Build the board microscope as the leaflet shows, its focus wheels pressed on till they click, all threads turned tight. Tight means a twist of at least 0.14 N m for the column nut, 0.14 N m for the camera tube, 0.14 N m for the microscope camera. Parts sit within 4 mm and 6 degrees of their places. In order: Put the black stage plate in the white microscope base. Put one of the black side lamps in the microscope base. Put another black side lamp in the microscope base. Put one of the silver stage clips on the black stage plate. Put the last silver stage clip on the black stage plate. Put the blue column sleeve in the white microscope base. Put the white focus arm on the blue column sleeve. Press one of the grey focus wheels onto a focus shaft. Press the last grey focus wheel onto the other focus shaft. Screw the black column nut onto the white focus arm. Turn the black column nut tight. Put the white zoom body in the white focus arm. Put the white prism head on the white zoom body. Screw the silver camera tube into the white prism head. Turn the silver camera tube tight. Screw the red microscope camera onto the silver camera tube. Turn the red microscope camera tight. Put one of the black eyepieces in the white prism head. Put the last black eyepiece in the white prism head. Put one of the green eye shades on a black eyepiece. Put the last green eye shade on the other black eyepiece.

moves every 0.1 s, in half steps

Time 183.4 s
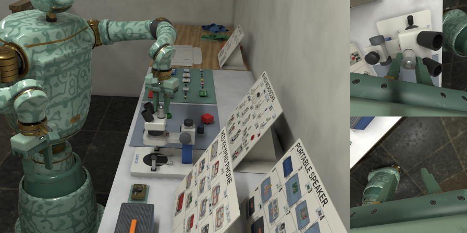C526 R418650463500600500455500411053e348607476 L494651566500600500417500555029e492595638

L500500500500612500500
L500500500500614500500
L500500500500614500500
L500500500500612500500
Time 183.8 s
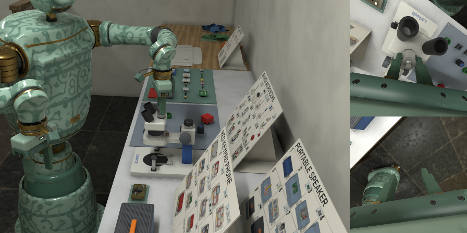C526 R418650463500600500455500411053e348607476 L494651566500600500476500597029e493603638

L500500500500614500500
L500500500498614499500
L500500500498614499500
L500500500500614500500
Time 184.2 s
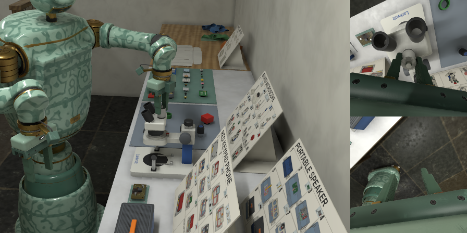C526 R418650463500600500455500411053e348607476 L494651566500600500566500575029e492610636

L500500500500614500500
L499500502500614500500
L499500502501612498500
L499500502501610498500e496522492
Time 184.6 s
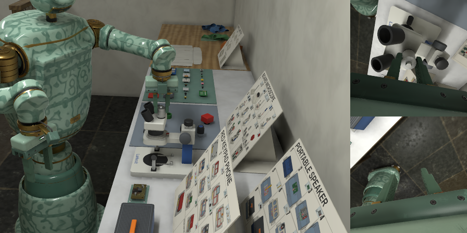C526 R418650463500600500455500411053e348607476 L494651565500600501600500500029e491617635

L500500500500590500500
L500500500500562500500
L500500500500534500500
hold
